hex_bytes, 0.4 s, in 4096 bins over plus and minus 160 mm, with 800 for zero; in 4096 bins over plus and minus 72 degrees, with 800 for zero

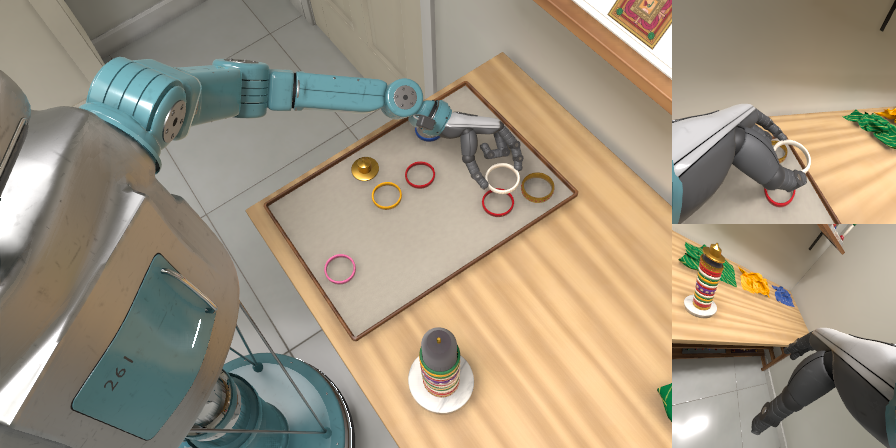R -98 814 -210, 0 100 0, 97 0 -24, 96, tips 15 -12 123, 21 106 124, 4 106 125. L 139 1013 619, 35 60 -72, -90 0 -44, 36, tips 15 -12 125, 15 -81 125, 7 -44 65. Base. Camera 1119, -14 87 47, 99 15 0

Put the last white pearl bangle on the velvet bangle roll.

800800800800800800000800800800800800800800800800BB9A778FA70D7FF8B5C8B80C7F2807800800800800800800800800800
